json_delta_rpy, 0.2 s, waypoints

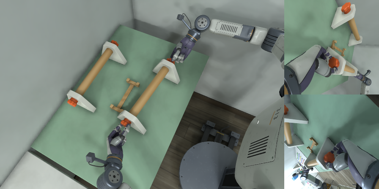R 500 -282 886, 6 100 0, 33 -2 -94, 21, tips 14 21 124, 15 70 125, 7 44 67, -10 40 59, -21 40 54. L 535 98 888, -7 -100 0, -71 5 71, 20, tips 16 -23 124, 14 -72 126, 6 -44 67, -9 -40 60, -21 -40 54. Base. Camera 330 239 1653, 25 -35 -90, -88 -48 -5

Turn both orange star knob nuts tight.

{"right": {"position": {"x": 0.0, "y": 0.3, "z": -0.2}, "rotation": {"roll": 1.4, "pitch": 25.1, "yaw": 0.3}, "grip": 0.07, "thumb": {"thumb_x": 2.5, "thumb_y": 19.7, "thumb_z": -4.8}, "index": {"index_x": 1.8, "index_y": -18.5, "index_z": -5.1}, "middle": {"middle_x": 0.0, "middle_y": 0.0, "middle_z": -2.5}, "ring": {"ring_x": -0.1, "ring_y": 0.6, "ring_z": -1.8}, "little": {"little_x": 0.2, "little_y": 0.1, "little_z": -1.6}}, "left": {"position": {"x": 1.7, "y": -0.3, "z": 1.3}, "rotation": {"roll": -1.9, "pitch": -24.6, "yaw": 0.9}, "grip": 0.06, "thumb": {"thumb_x": 0.4, "thumb_y": -18.1, "thumb_z": -4.0}, "index": {"index_x": 3.0, "index_y": 20.6, "index_z": -5.1}, "middle": {"middle_x": 0.0, "middle_y": 0.0, "middle_z": -2.5}, "ring": {"ring_x": -0.1, "ring_y": -0.1, "ring_z": -1.4}, "little": {"little_x": 0.0, "little_y": -1.1, "little_z": -1.8}}, "base": {"forward": 0.0, "left": 0.2, "turn_left": 0.0}}
